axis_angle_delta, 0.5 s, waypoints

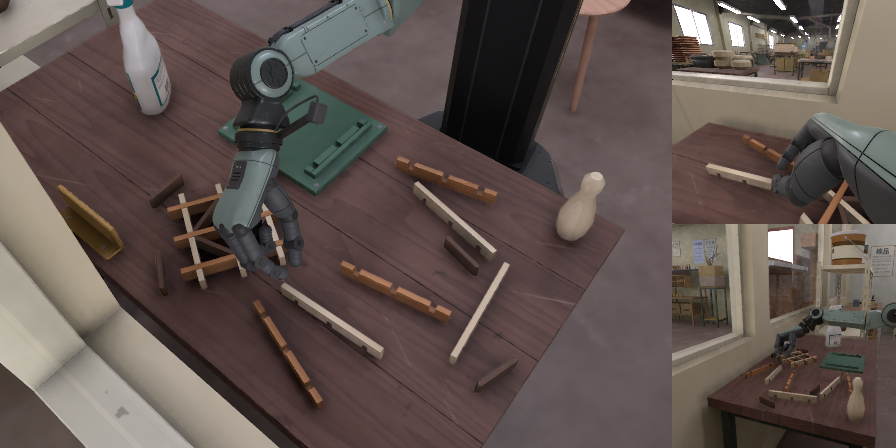R 814 -12 75, 12 56 -82, 99 -15 4, 1, tips 20 40 147, 22 68 148, 8 53 88, -13 48 78. Base. Camera 1151 296 777, -50 -33 -80, -52 85 -2

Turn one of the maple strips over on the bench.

position: 0.3 0.0 -1.0; rotation: -0.87 0.00 -0.49 0.6; gripper: 0.8; thumb: 0.0 -0.3 0.2; index: -0.1 0.7 0.2; middle: 0.0 0.0 0.1; ring: 0.0 0.0 0.1
base: 0.0 0.0 0.0
